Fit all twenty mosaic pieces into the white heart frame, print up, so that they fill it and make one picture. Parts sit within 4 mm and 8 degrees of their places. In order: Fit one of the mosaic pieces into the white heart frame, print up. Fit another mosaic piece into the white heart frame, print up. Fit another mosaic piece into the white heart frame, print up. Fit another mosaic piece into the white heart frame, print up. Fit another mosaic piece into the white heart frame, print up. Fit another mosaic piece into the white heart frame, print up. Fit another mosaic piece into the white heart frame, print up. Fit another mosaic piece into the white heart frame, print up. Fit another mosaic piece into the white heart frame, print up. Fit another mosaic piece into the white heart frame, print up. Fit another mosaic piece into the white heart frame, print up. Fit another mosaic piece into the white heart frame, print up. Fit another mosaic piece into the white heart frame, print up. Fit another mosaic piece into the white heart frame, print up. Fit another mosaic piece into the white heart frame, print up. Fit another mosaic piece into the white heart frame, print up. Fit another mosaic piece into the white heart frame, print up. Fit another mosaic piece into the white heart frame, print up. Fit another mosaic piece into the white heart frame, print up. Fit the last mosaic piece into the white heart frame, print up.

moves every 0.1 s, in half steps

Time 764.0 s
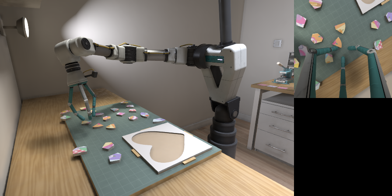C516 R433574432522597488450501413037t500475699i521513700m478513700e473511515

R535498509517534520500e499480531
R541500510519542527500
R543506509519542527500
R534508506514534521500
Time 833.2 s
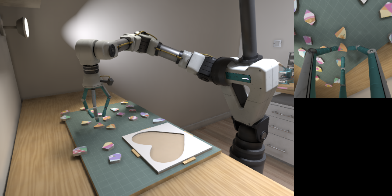C516 R443575434499599512425507435039t500475699i522513699m477513699e493495503

R498512506488496498500
R496526513476492497500
R495536515476492497500
R499534510486496498500
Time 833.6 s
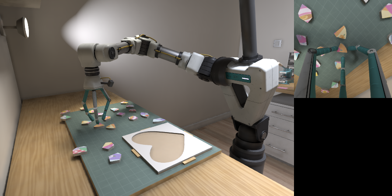C516 R442580436500600501427501431039t500475699i522513699m477513699e494499510

R502528501
R503518497
hold
R504504499
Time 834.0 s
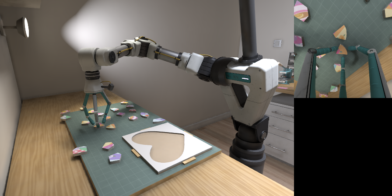C516 R442583436500600500427500431039t500475699i522513699m477513699e493502512

R502500499
Rt500504500i496498500m504498500
hold
Rt500504500i496498500m504498500
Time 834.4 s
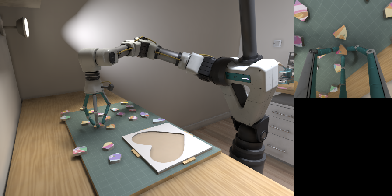C516 R442583435500600500427500431031t500478699i518511699m481511699e493502512

Rt500504500i496498500m504498500
Rt500504500i497498500m504498500
Rt500504500i497497500m504498500
Rt500504500i497498500m504498500
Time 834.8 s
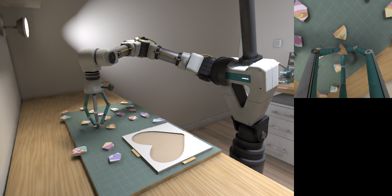C516 R442583435500600500427500431022t500483699i515509699m485509699e493502512

Rt500504500i496498500m504498500
Rt500504500i496498500m504498500
Rt500504500i496498500m504497500
Rt500504500i496498500m504497500
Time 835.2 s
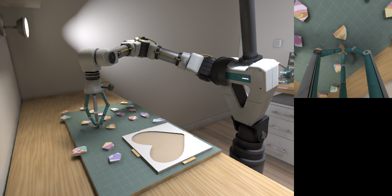C516 R442583435500600500427500431010t500489699i510506699m490506699e493502512

Rt500504500i496498500m504498500
Rt500504500i496498500m504498500
Rt500504500i496498500m504498500
Rt500504500i496498500m504498500
Rt500501499i498499499m503498499
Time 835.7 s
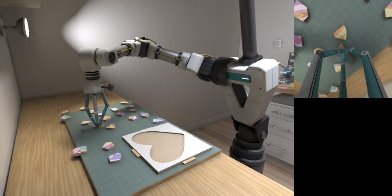C516 R442583435500600500427500431000t500494699i505503700m495503700e493502512

Rt500505498i494496497m507496497
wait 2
Rt500504499
Rt500498500i500500499m500500499
Rt500488500i510506500m490506500
Rt500481500i516509500m483510500
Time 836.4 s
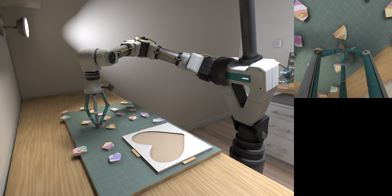C516 R442583435500600500427500431013t500486699i511506699m489506699e493502512

Rt500484501i515508501
Rt500492500
Ri503502500
hold
Rm499500500
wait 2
R502490501
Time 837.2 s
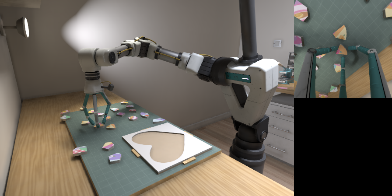C516 R442583435500600500427500431040t500474699i523513699m477513700e493502512

R504482501
R504470501
R504464499i499499500m501499500
R502466499t500501500i499500500m501500500e502488494
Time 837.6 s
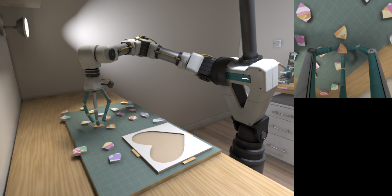C516 R442580436500600500427500431039t500474699i523513699m477513700e494501512

R502472501e502490494
R504480501e499494496
R504490501e499500498
hold
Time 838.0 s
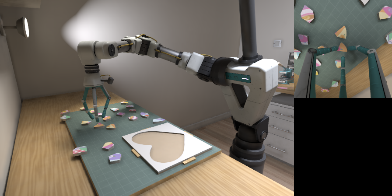C516 R442576436500600500427500431038t500475699i522513699m478513700e494499512

hold
hold
hold
hold
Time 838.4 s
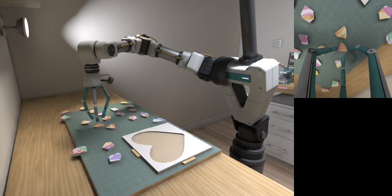C516 R442576436500600500427500431038t500475699i522513699m478513700e494499512

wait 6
R502500501
R502504501
R502508501
R502510499
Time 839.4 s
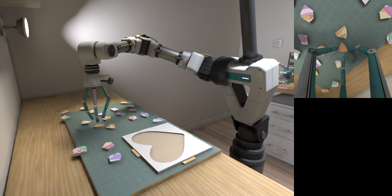C516 R442577436500600500427500431038t500475699i522513699m478513700e494499512

R504512499
R504512499
R502512499
R502510499
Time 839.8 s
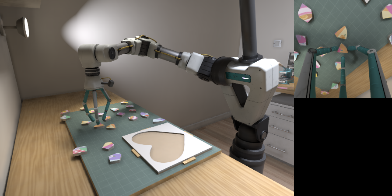C516 R442580436500600500427500431038t500475699i522513699m478513700e494500512

R502510499
R502510499
R502510501
R502510501
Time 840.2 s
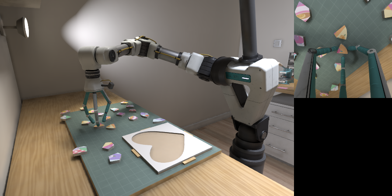C516 R442582436500600500427500431038t500475699i522513699m478513700e494501512

R504508499
R504506499
R502504499
R502504499
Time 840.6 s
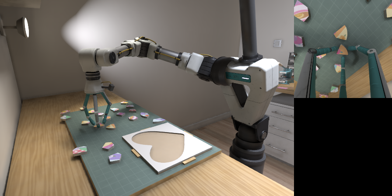C516 R442584436500600500427500431038t500475699i522513699m478513700e493502512

R502504499
R502504499
R502504501
R502504501
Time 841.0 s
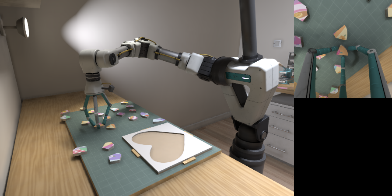C516 R442585436500600500427500431038t500475699i522513699m478513700e493503512

R502504499
R502504499
R502504499
R502504499
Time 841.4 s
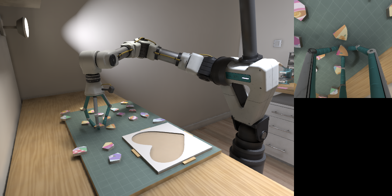C516 R442586436500600500427500431038t500475699i522513699m478513699e493503512

R502496501
hold
Ri501500500m499500500
Rm499500500
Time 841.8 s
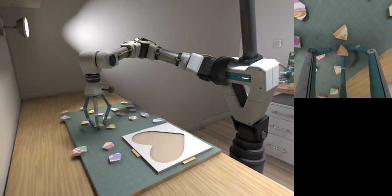C516 R442586436500600500427500431038t500475699i522513699m478513699e493503512

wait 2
R504496499
R505494497t500502500i498499500m502499500
Rt500504500i496498500m504498500
Rt500504500i496498500m504498500
Rt500504500i496498500m504498500
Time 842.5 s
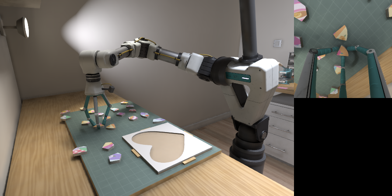C516 R442586436500600500427500431031t500478699i519511699m481511699e493503512

Rt500504500i496498500m504498500
Rt500504500i496498500m504498500
Rt500503499i496498499m504497499
Rt500506497i491495496m509494496
Rt500508497i489494496m511494496
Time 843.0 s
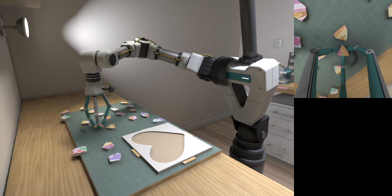C516 R442585436500600500427500431027t500481699i517510699m483510700e493503512

Ri490494497
hold
hold
R502490501
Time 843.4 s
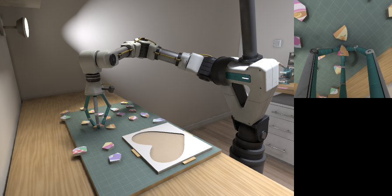C516 R442586436500600500427500431026t500481699i517510699m483510699e493503512

R504480499
R511468491
R525460479498502501500
R550456453498506499500
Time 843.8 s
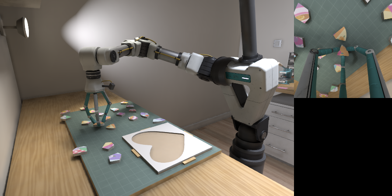C516 R443581434500600500427500432026t500481699i517510699m483510699e493502512

R576458431498510499500e503472470
R597470410499512498500e499470456
R608480399497512497500e497470447
R614490395497512497500e498476445
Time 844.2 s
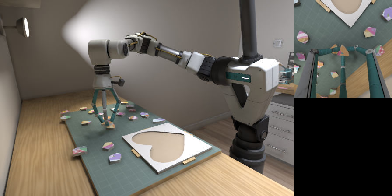C516 R458576420501600499423499436026t500481699i517510699m483510699e494496506

R614496393495514496500e497478436
R614498393495514496500e498480432
R614498393495514496500e501478427
R616498395495512496500
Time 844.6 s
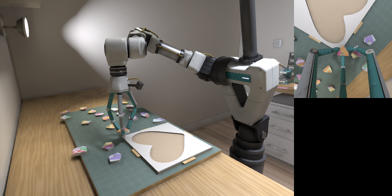C516 R477576401502600496418499443026t500481699i517510699m483510699e494491494

R614500395497512497500
R614504395495514496500e507486410
R614508395495514496500e513484404
R605514404495512496500t500506498i490494496
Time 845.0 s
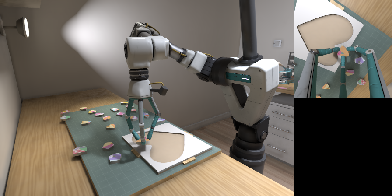C516 R497576382503600494413499450026t500481699i517510699m483510699e495487477

R590518417497510497500
R564516440
R540510464498504499500
R519504485
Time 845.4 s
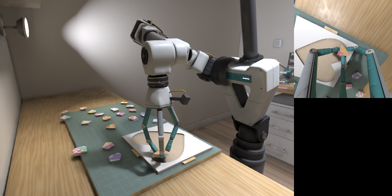C516 R509580370504600492411500454026t500481698i517510699m483510699e497487465

hold
R504498499498500499500
hold
R502498499
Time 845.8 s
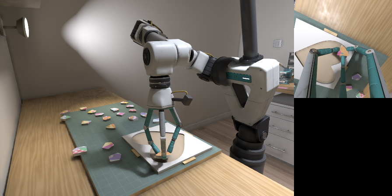C516 R510580370504600492411500454026t500481698i517510699m483510699e497487465

hold
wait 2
R501498498
hold
hold
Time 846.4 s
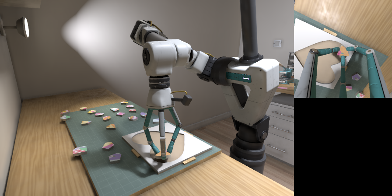C516 R510580369504600491411500454026t500481698i517510699m483510699e497487465

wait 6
R504500501
R505500504502502501500
R506502506502504501500
R505504504
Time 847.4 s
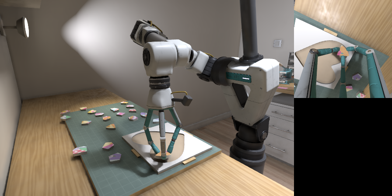C516 R510580370504600492411500455026t500481698i517510699m483510699e497487465

R503504503
R502506501
R502508501
R502508499
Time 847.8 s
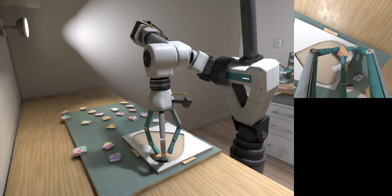C516 R510582370504600492410500456026t500481698i517510699m483510699e497487465

R502508499
R502508499
R502508499
R502506499t500506499i490495497m510493496
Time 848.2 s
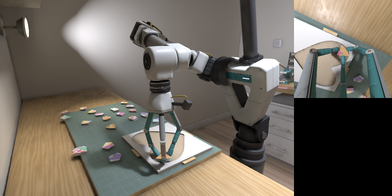C516 R510583370504600492410500456026t500481698i517510699m483510699e497488465

R503502497
hold
Rt500505499i492496498m508496497
Rt500502499i497498499m503499499
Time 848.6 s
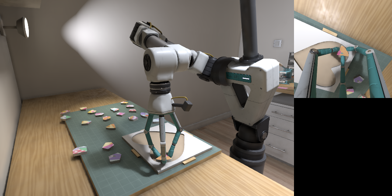C516 R510584370504600492410500456026t500480699i517510699m483509699e497488464

Rt500499500i501500500m499500500
Rt500499500i501501500m499500500
Rt500498500i501501500m499501500
Rt500498500i502501500m498501500
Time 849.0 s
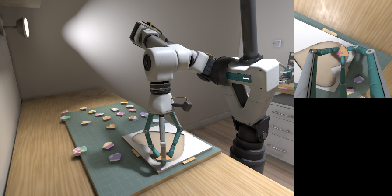C516 R510584370504600492410500456030t500478699i519511699m481510699e497488464

Rt500498500i502501500m498501500
Ri502501500m498502500
Rt500499500m498502500
Rt500499500i501501500
hold
Rt500499500
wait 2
R502492499
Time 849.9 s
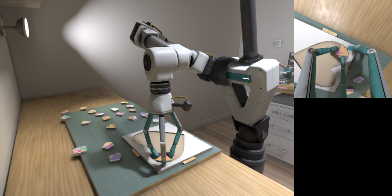C516 R510584370504600492410500456037t500475699i521512699m478512699e497488464

R502484501e504492501
R493474508
R483468522t500499500i501500500
R458466548502502501500
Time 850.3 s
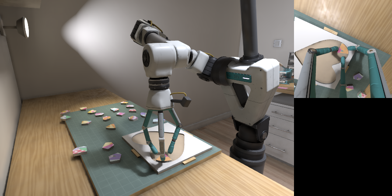C516 R509580371504600492410500456038t500475699i522512699m478512699e497486466

R435468574504502501500
R416474598506502502500e487504596
R406484609506502502500e490506600
R400492614505504504500
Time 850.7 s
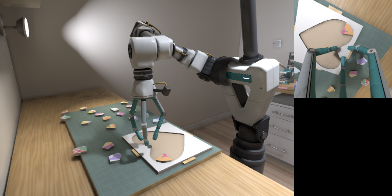C516 R496576387503600494410500457038t500474699i522512699m478512699e495486482

R400496616505504504500
R400498616505504504500
R400500616506502502500e499526585
R400502614508502502500e504526583
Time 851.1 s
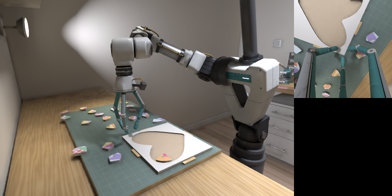C516 R480576405502600496409500459038t500474699i522512699m478512699e495491500

R401502612505502504500e504528575
R410506604505504504500e505526564
R422508591505504504500
R447506563
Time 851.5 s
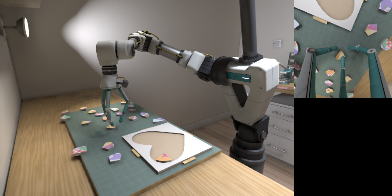C516 R461577427501600499408500461038t500474699i522512699m478512699e496494512

R470504537
R486502517
hold
hold
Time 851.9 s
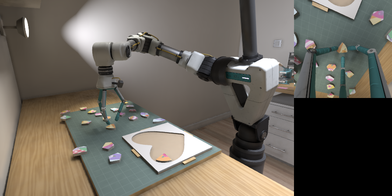C516 R456578432500600500408500461038t500474699i522512699m478512699e497496515

hold
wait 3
R505496497
hold
hold
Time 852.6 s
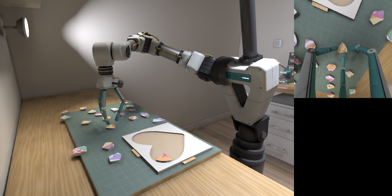C516 R456578432500600500408500461038t500474699i522512699m478512699e497496515

R502496499
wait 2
R502508501
R502518501
R502528501
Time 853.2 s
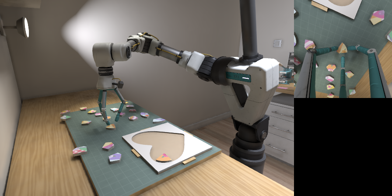C516 R456580432500600500408500461038t500474699i522512699m478512699e496497515

R502530499
R504526499
R504520499
R502510499
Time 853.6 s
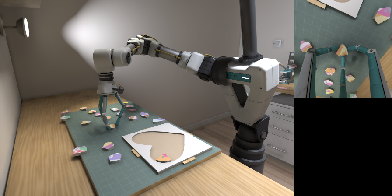C516 R457584432500600500408500461038t500474699i522512699m478512699e495499515

R502504499
hold
hold
Rt500504500i496498500m504498500
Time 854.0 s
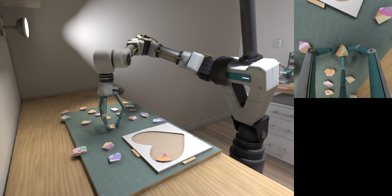C516 R457585432500600500408500461038t500474699i522512699m478512699e495499515

hold
Rt500504500i496498500m504498500
Rt500499500i496498500m499500500
Rt500501500i499500500m501499500
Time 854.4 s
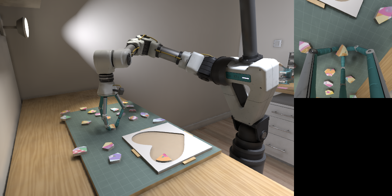C516 R457585432500600500408500461032t500476699i518510700m480511700e495499515

Rt500505499i495497498m507496498
Rt500507499i493496498m509496498
Ri493496498
Rm507495498
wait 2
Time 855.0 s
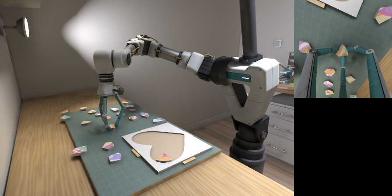C516 R457585432500600500408500461030t500478700i518510699m482511699e495499515

R502490499
R505480497
R509468490500504500500e503484490
R521460479500512500500
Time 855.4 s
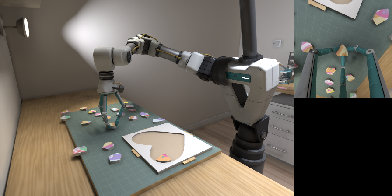C516 R457582431500600500407500462030t500478700i518510699m481511699e496498515

R541456454499524498500
R561460431497536495500
R578470411498548493500e498466439
R587482401499554491500e499464429
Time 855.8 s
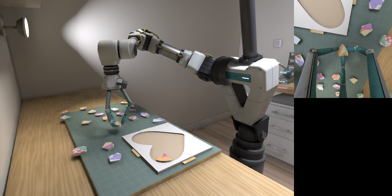C516 R466577421502600499402502480030t500478700i518510699m481511699e496492508

R592490397499558491500e499468422
R593494395499558491500t500506498i492496497m508495497e502470419
R593498395499558491500t500507498i491495497m509495497e503474415
R593500395499558489500i490494497m510494497e507474414
